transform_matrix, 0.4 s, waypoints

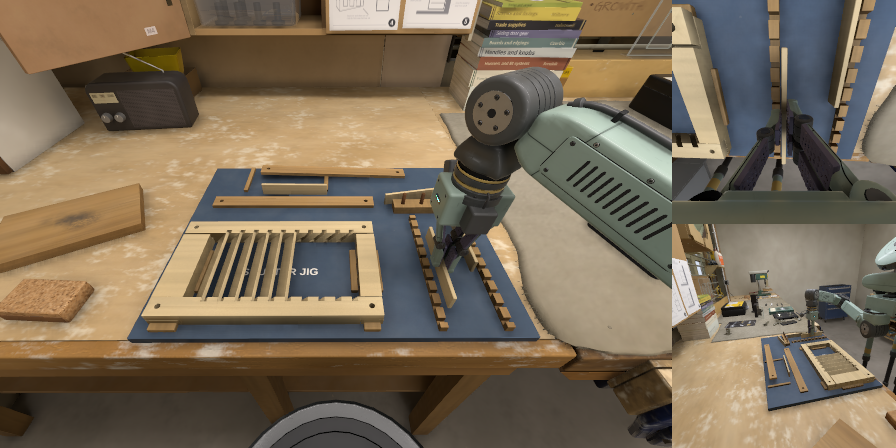R 539 -175 69, 0 4 -100, 1 -100 -4, 5. Base. Head 0 44. Camera 238 0 433, 72 0 -69, 0 -100 0
matrix: 1.000 0.006 -0.001 0.539 0.006 -0.999 0.037 -0.175 -0.001 -0.037 -0.999 0.069; gripper: 0.005
base: 0.000 0.000 0.000
head: 0.001 0.767

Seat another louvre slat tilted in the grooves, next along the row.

matrix: 1.000 0.007 -0.001 0.546 0.006 -0.882 0.471 -0.060 0.002 -0.471 -0.882 0.090; gripper: 0.000
head: 0.002 0.767
